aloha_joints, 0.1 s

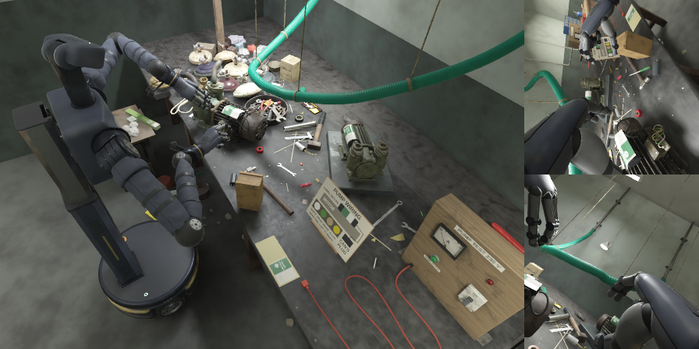R joints 27 62 -59 144 143 61 -94, 479 -160 1032, 81 16 -57, 56 12 82, 60, tips 15 9 124, 24 84 125, 6 85 125, -10 40 66, -21 39 59. L joints 102 50 -94 131 61 -55 5, 482 85 1059, 55 14 -82, -24 97 1, 96, tips 15 12 123, 21 -105 125, 4 -106 125, -12 -106 122, -28 -104 102. Torso joints 690. Base. Camera 33 -1117 1932, 37 57 -73, 83 -55 0
[1.772, 0.871, -1.647, 2.290, 1.060, -0.959, 0.092, 1.00, 0.015, 0.012, 0.123, 0.021, -0.105, 0.125, 0.004, -0.106, 0.125, -0.012, -0.106, 0.122, -0.028, -0.104, 0.102, 0.476, 1.081, -1.027, 2.509, 2.497, 1.062, -1.645, 0.62, 0.015, 0.009, 0.124, 0.024, 0.084, 0.125, 0.006, 0.085, 0.125, -0.010, 0.040, 0.066, -0.021, 0.039, 0.059, 0.690, 0.000, 0.000, 0.000]

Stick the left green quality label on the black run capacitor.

done
